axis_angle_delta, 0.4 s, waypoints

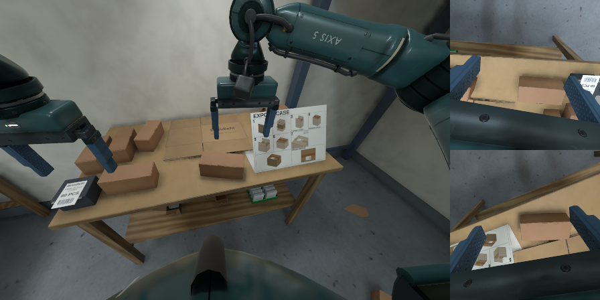R 411 -67 394, 0 0 -100, 0 100 0, 110. L 326 260 389, 0 0 -100, 0 100 0, 110. Base. Head -4 41. Camera 113 -6 600, 75 -5 -66, -7 -100 0

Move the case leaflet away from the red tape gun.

right position: 0.0 0.0 0.1
left position: 0.0 0.0 0.1
base: 2.1 -0.6 0.7
